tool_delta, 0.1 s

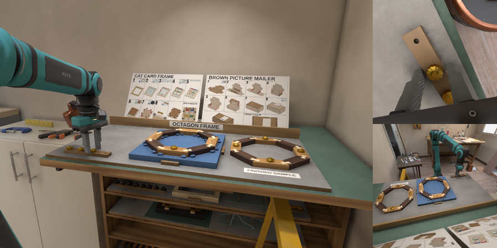R -329 299 771, 0 100 0, -49 0 -87, 34. Base. Camera 338, 0 26 96, 100 -1 0

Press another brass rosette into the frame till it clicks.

R500499500500500501466 B500500500
